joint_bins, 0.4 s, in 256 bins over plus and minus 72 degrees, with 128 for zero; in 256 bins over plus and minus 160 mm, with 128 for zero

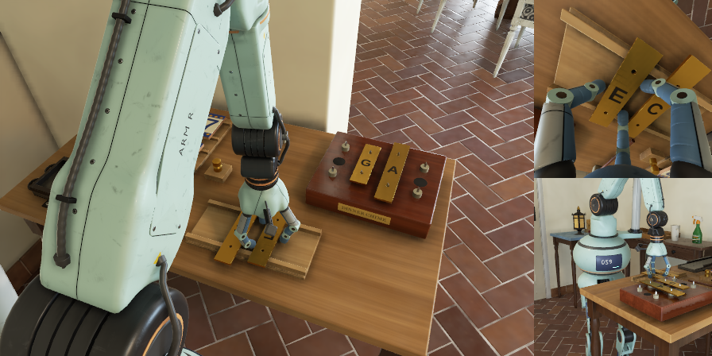R joints -23 33 127 -11 14 -78, 337 149 29, 1 0 -100, -36 93 0, 58, tips 0 -37 147, 32 18 147, -32 19 147. Torso joints 292. Base. Camera -37 -237 693, 51 51 -69, 67 -74 -5

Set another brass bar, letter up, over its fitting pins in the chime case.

128 129 128 128 128 128 92 128 132 128 125 126 128 132 126 128 128 128 128 128
